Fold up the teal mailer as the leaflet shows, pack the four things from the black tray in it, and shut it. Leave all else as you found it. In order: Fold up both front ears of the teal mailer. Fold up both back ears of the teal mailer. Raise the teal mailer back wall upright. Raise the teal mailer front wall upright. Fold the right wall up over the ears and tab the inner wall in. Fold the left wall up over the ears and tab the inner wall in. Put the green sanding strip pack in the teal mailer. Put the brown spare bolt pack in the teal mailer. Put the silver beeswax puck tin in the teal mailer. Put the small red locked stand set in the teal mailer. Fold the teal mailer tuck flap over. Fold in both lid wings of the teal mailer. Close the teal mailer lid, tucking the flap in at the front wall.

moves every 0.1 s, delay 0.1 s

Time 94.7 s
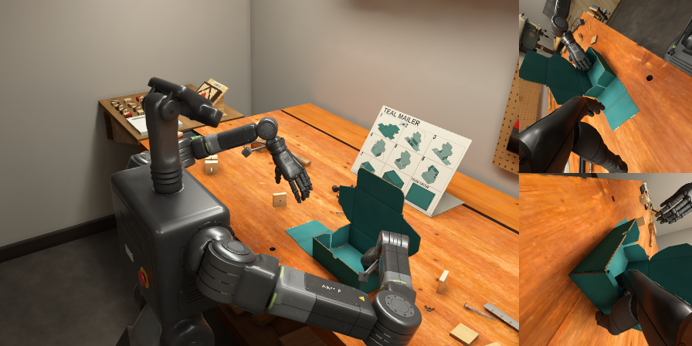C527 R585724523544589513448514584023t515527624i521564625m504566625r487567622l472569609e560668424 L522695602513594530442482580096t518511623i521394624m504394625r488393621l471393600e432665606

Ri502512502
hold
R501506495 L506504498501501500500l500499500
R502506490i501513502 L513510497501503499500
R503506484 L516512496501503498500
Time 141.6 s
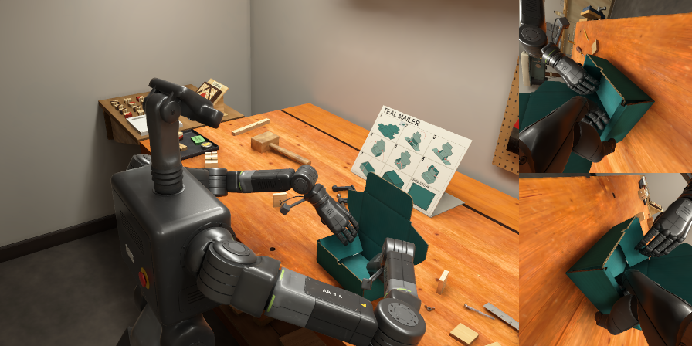C527 R587724514544589510452514587028t515526624i521571626m504568625r487568622l473570609e560666416 L560711558538587531453489588028t515474624i521429625m504433625r488432621l472431609e463680589

R491458492499502512500i500497500 L494485502486497517500t500496499i501500500r500503500l501503500
R492461489499502516500i499493499 L493486505486498517500t501490498i500502500m500502500
R494469488498503518500e503486500 L492486508487498517500t500492499i500501500
R499477489496502519500i500496499 L493489509488498516500t500496500i500501500m500501500
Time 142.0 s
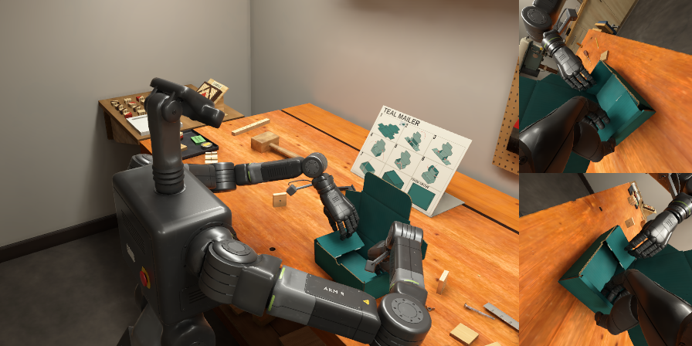C527 R584710511529595508453507588028t515526624i521570626m504568625r487568622l473570609e561660415 L557707559516598514452495588022t516469623i521431625m504434625r488435622l473433609e468675588

R501483490496502519500 L494492508489498513500m500501500r500502500l500501500
R502490491496501517500i500499500 L496498506492499509500t500507501i500501500m500498500r500497500l500497500
R501493492497501514500 L497500503
R500498495498501509500 L498501501
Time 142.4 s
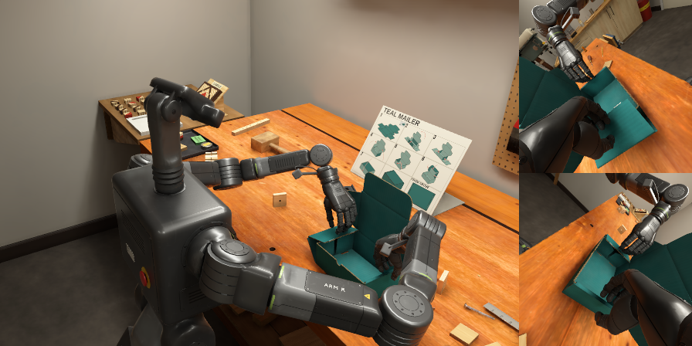C527 R584705508509600502453502589027t515526624i521568625m504568625r487568622l473570609e561658417 L555705561501600501451499587020t515468624i521431625m504435625r488436622l473433609e471673587

R499500498499501505500 L498500501500500500500
R499501499 L498500501l500499500
Li500501501
hold
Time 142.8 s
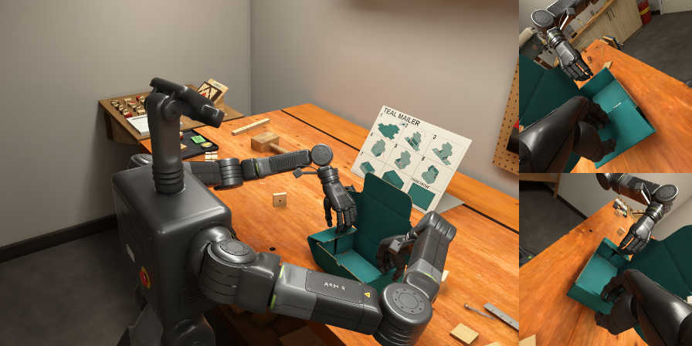C527 R584705506500600500454500589027t515526624i521567626m504568625r487568622l473570609e562659419 L555705561500600500451500587026t515473624i521432625m504433625r488432622l473431609e471673587

hold
hold
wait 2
L498499501i500499499
hold
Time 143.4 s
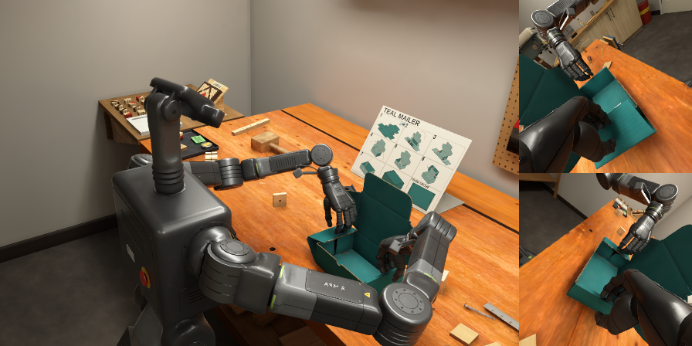C527 R584705506500600500454500589027t515526624i521567626m504568625r487568622l473570609e562659419 L555705561500600500451500587026t515473624i521433626m504433625r488432622l473430609e471673587

hold
hold
R499502500500498500500
R499505500500497500500
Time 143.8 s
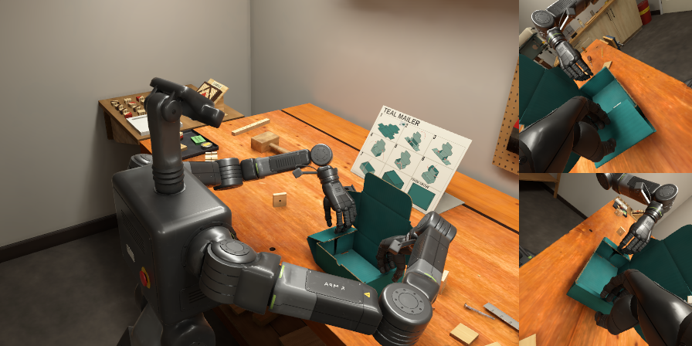C527 R584705506500600500454500589027t515526624i521567626m504568625r487568622l473570609e562659419 L555705561500600500451500587026t515473624i521433625m504433625r488432622l473430609e471673587

R499509501500497500500
R499509501
R499508500
L499500500
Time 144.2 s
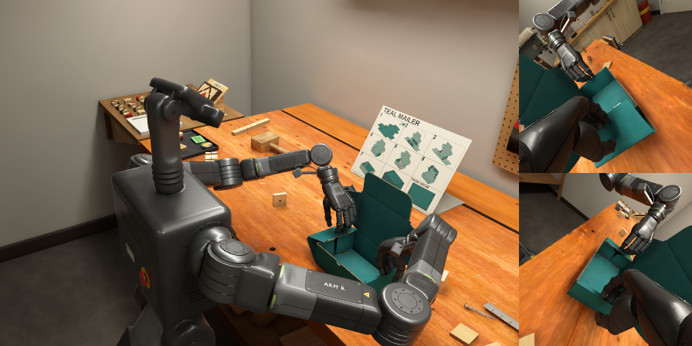C527 R584706506500600501451499587026t515526624i521566625m504567625r487568622l473570609e562660420 L555705561500600500451500587026t515473624i521432625m504433625r488432622l473430609e471673587

Ri500503501
R500508499498500499500
Ri500504501m500501501 Li500500501
hold
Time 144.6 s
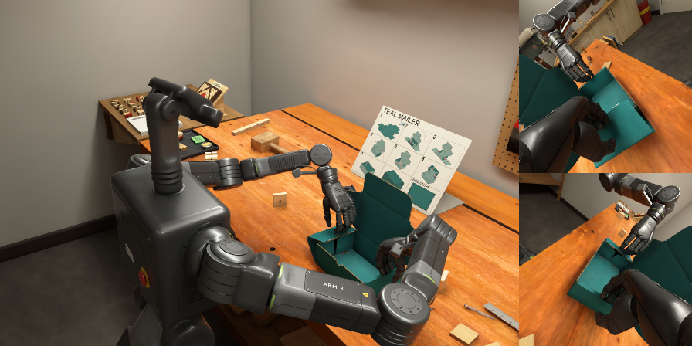C527 R584706507499600501451499587025t515526624i521565625m504567625r487568622l473570609e562660420 L554705561500600500451500587026t515473624i521432625m504433625r488432622l473430609e471673587

Ri500505501 L499494502t500507500i500493500m500493500r500493500l500493500
L497486505500500499500t500512500i500485500m500487500r500488500l500489500
L496481508498499496500t500517500i500482499m500483500r500484500l500484500
Ri499506502 L496484509496498492500i500488500r500488500l500490500
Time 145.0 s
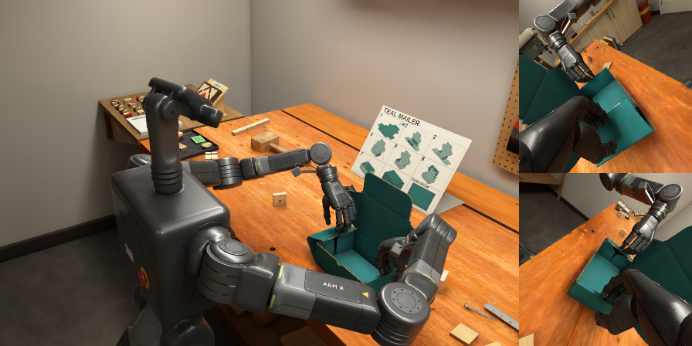C527 R584706507500600501451499587025t515526624i521565625m504567625r487568622l473570609e562660420 L554703562500600500451500587038t515479624i521426625m504427625r488426622l473424609e471672587

Rm499501502 L497491509493497488500i500495500
Ri499506502 L498497509492496485500l500498500
Ri499507502 L498500509491496483500
L498501508491495482500
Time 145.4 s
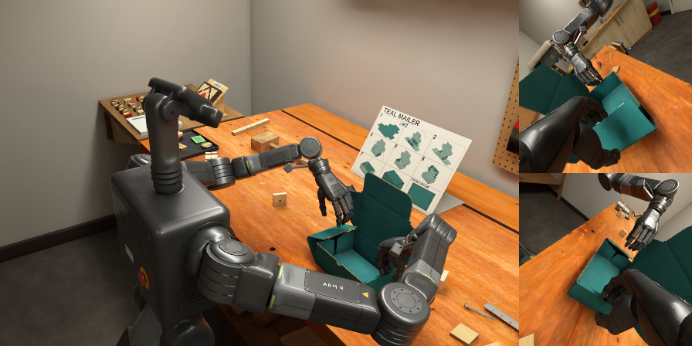C527 R584706507500600501451499587025t515526624i521566625m504567625r487568622l473570609e562660420 L553699565515599494449513585062t515491624i521414625m504415625r488415622l472414609e463676591

Rm500501501 L498501508491495482500
Ri500508501 L499501508491495482500
L499501508491496482500
L499501508491496483500
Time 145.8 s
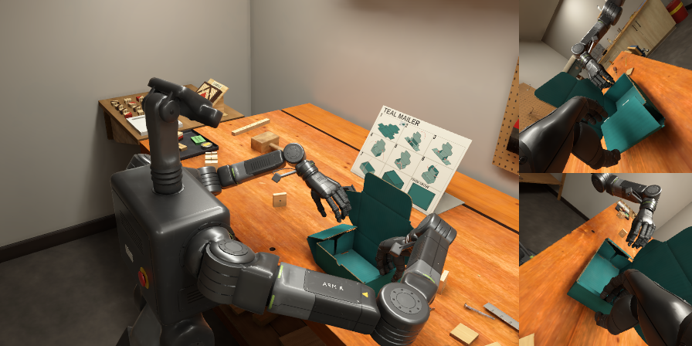C527 R584706507500600501451499587026t515526624i521566625m504568626r487568622l473570609e562660420 L553699568539591485449534579062t515492624i521414625m504415625r488414622l472412609e452685591

Ri500508501 L499502508492496483500
L500503507492496483500
L500508505493496485500
Ri501507502 L500516503493497489500e488519487
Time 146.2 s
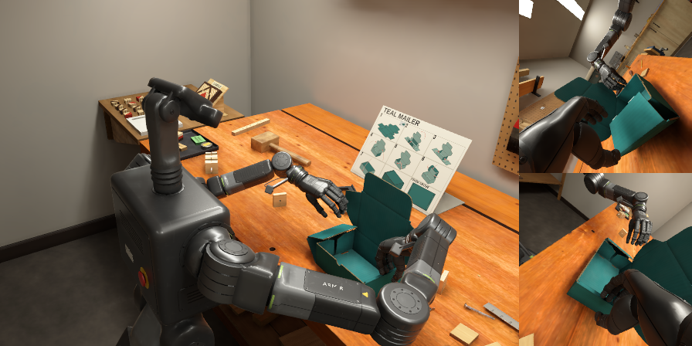C527 R584706507500600501451499587026t515526624i521567625m504568625r487568622l473570609e562660420 L554699571560577479456554572062t515492624i521414625m504415625r488414622l472412609e444694588

L501523500495498493500
L503527496497499496500
L505526491498500498500
L507522488
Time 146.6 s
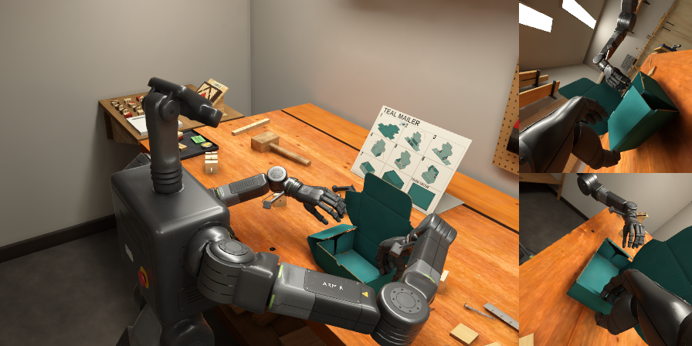C527 R584706507500600501451499587027t515526624i521567626m504568626r487568622l473570609e562660420 L554706571569568476461563567062t515492624i521414625m504415625r488414622l472412609e441701583

Ri500507501 L507516488
Rm500501500 L506510490
L505503490502500501500
L507496486504500503500i500501500
